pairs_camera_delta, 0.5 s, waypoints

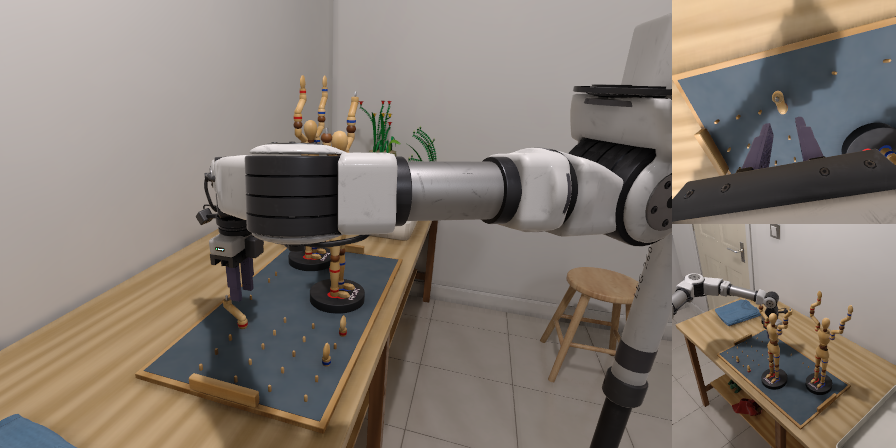R -181 125 791, 0 94 34, 32 -32 89, 32. Base. Camera 486, 1 -94 -34

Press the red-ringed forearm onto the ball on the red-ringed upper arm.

position x=-2 y=+65 z=+24 rotation rx=+0.4 ry=+0.0 rz=-0.1
